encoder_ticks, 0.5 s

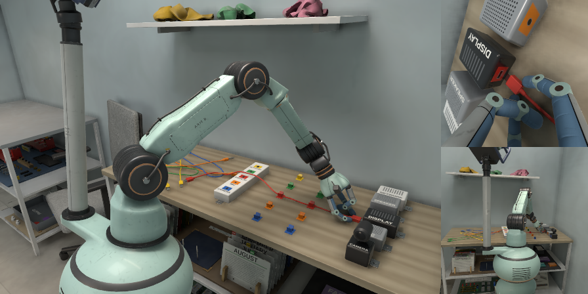R joints 26 44 90 -64 35 -62, 466 -411 20, 0 -64 -77, 0 77 -64, 32, tips 0 28 102, 19 11 146, -19 11 147. Torso joints 228. Base. Camera -478 -604 622, 73 57 -37, 60 -80 -3
2348,2552,3073,1325,2451,1340,32,0,28,102,19,11,146,-19,11,147,228,0,0,2048

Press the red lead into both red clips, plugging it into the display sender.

2348,2553,3072,1325,2451,1340,11,0,28,102,6,6,146,3,1,144,228,0,0,2048
